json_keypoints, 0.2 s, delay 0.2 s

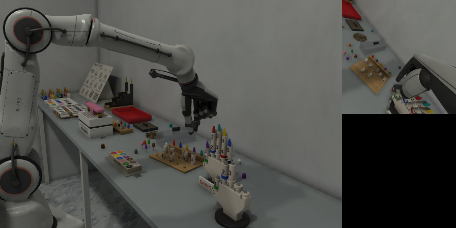R 592 -238 182, 2 -1 -100, 100 -3 2, 2, tips 21 50 177, 23 83 178, 9 62 106, -14 57 94, -30 56 85. Base. Camera -327 -705 508, 82 50 -26, 53 -85 2
{"arm": {"points": [589.6, -237.5, 301.8, 580.9, -237.9, 181.6, 602.6, -238.5, 182.0], "thumb": [21.2, 49.5, 176.9], "index": [22.5, 82.9, 177.9], "middle": [9.0, 62.1, 105.7], "ring": [-14.1, 57.4, 93.9], "little": [-30.1, 55.7, 84.5]}, "base": [0.0, 0.0, 0.000]}

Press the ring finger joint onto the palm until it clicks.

{"arm": {"points": [643.3, -214.1, 243.0, 636.7, -214.4, 122.7, 658.6, -214.3, 123.5], "thumb": [20.6, 49.1, 176.5], "index": [22.0, 83.3, 178.2], "middle": [8.9, 61.8, 106.3], "ring": [-14.3, 57.3, 94.1], "little": [-29.6, 55.7, 84.2]}, "base": [0.0, 0.2, 0.000]}
